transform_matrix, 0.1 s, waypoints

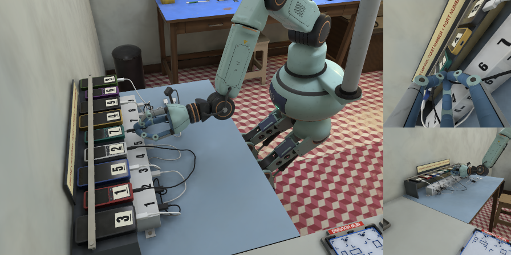R 653 274 113, 99 1 -13, -13 -1 -99, 0, tips 0 -7 146, 6 4 144, -8 4 145. Base. Camera 659 923 672, -18 -73 -66, -97 25 0
matrix: 0.015 -0.132 0.991 0.653 -1.000 -0.013 0.014 0.274 0.011 -0.991 -0.132 0.113; gripper: 0.000; thumb: 0.000 -0.007 0.146; index: 0.006 0.004 0.144; middle: -0.008 0.004 0.145
base: 0.000 0.000 0.000

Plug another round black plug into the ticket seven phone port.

matrix: 0.014 -0.138 0.990 0.660 -1.000 -0.010 0.012 0.275 0.008 -0.990 -0.138 0.113; gripper: 0.006; thumb: 0.000 0.003 0.141; index: -0.014 -0.003 0.130; middle: 0.014 -0.002 0.130
base: -0.001 0.001 0.000
